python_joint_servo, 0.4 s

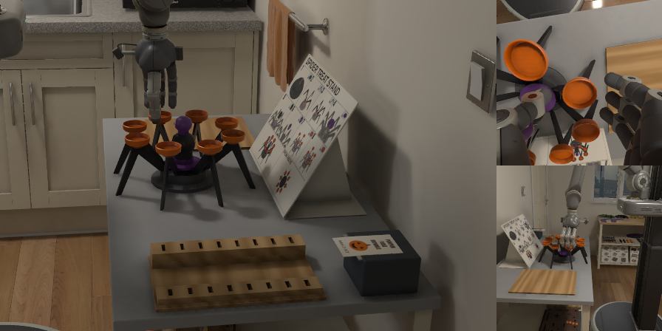R joints -11 39 5 126 -8 15 -62, 467 121 156, 3 5 -100, 22 97 5, 82, tips 0 -54 175, 30 45 177, 0 51 178, -30 46 177. Torso joints 918. Base. Camera 262 -1825 781, 20 91 -37, 98 -21 3
arm.servo_j([-0.183, 0.676, 0.089, 2.206, -0.147, 0.254, -1.079])
arm.gripper.move(0.082)
arm.move_thumb(0.000, -0.054, 0.175)
arm.move_index(0.030, 0.045, 0.177)
arm.move_middle(0.000, 0.051, 0.178)
arm.move_ring(-0.030, 0.046, 0.177)
torso.move(0.918)
base.move(0.000, 0.000, 0.000)

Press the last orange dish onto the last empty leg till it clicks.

arm.servo_j([-0.174, 0.416, 0.109, 2.363, -0.178, 0.407, -1.102])
arm.gripper.move(0.090)
arm.move_thumb(0.000, -0.058, 0.175)
arm.move_index(0.030, 0.056, 0.177)
arm.move_middle(0.000, 0.056, 0.177)
arm.move_ring(-0.030, 0.056, 0.178)
